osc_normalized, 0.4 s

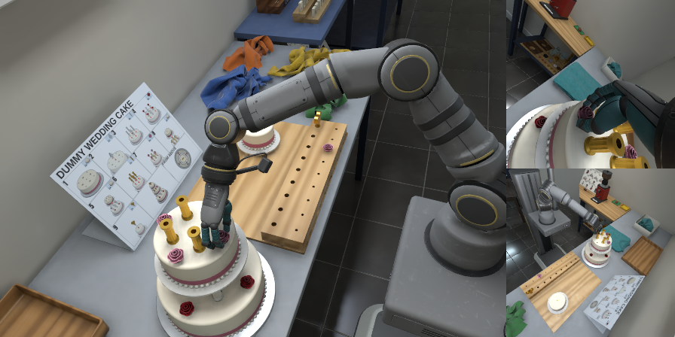R 493 205 273, 0 2 -100, -1 100 2, 24, tips 13 20 105, 20 56 106, 5 57 106. Base. Camera 183 552 902, 37 -60 -71, -90 -42 -11

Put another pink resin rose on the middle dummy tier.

[0.001, -0.001, 0.004, -0.001, -0.002, 0.003, 0.32, -0.007, -0.100, 0.022, 0.006, 0.063, 0.014, -0.001, 0.059, 0.015, 0.000, 0.000, 0.000]
